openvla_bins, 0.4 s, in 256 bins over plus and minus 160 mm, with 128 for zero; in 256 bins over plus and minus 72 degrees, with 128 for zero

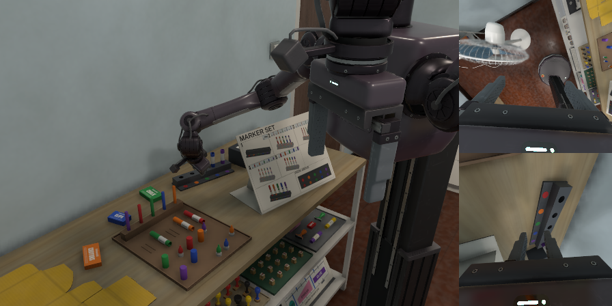R -118 64 1531, 6 43 90, -72 -61 34, 31. L 137 16 485, 1 90 44, -34 -41 84, 110. Base. Camera 1647, -1 -90 -44

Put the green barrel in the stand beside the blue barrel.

102 177 50 110 146 187 71 128 128 128 128 128 128 255 128 128 128
